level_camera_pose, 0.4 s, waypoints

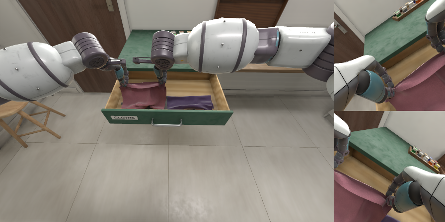R -28 418 517, 0 100 -2, 2 2 100, 0, tips 23 65 149, 30 82 153, 5 77 153. L -227 423 517, 0 100 -2, -2 -2 -100, 0, tips 24 -55 153, 31 -74 153, 4 -63 154. Base. Camera 1223, 0 79 62, 100 0 0
R493604379500600498502502600000t500500500i500500500m500500500 L443606379500600498498498400000t500500500i500500500m500500500 B500500500

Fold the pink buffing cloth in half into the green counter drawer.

R493611387500600500502500600000t503524486i499483495m501492497 L443612387501600499497499400000t502463481i499520492m502512494
